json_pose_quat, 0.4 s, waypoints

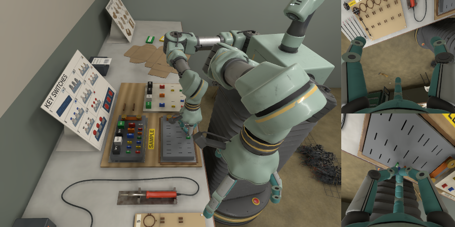R 400 66 89, 0 -1 -100, -18 -98 1, 0, tips 0 -8 145, 6 7 144, -4 7 144. L 430 440 353, 0 0 -100, 0 -100 0, 142, tips 0 82 147, 71 -41 147, -71 -41 147. Base. Camera 617 605 754, -17 -69 -70, -98 21 4
{"right": {"position": [0.400, 0.066, 0.089], "rotation": [0.003, 0.996, -0.090, 0.000], "gripper": 0.000, "thumb": [0.000, -0.008, 0.145], "index": [0.006, 0.007, 0.144], "middle": [-0.004, 0.007, 0.144]}, "left": {"position": [0.430, 0.440, 0.353], "rotation": [0.000, 1.000, 0.000, -0.001], "gripper": 0.142, "thumb": [0.000, 0.082, 0.147], "index": [0.071, -0.041, 0.147], "middle": [-0.071, -0.041, 0.147]}, "base": [0.000, 0.000, 0.000]}

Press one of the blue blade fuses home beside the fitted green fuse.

{"right": {"position": [0.401, 0.094, 0.072], "rotation": [0.003, 0.996, -0.094, 0.000], "gripper": 0.031, "thumb": [0.000, 0.018, 0.126], "index": [-0.021, -0.012, 0.118], "middle": [0.024, -0.013, 0.116]}, "left": {"position": [0.430, 0.439, 0.353]}}
